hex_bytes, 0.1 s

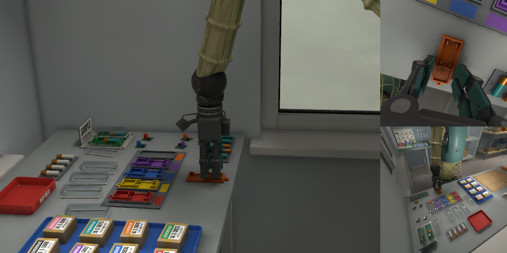R 32 619 1348, 0 100 0, 15 0 99, 45. Base. Camera 655, -1 35 94, 100 4 0

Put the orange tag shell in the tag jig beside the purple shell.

8027FC825800800800982800800800
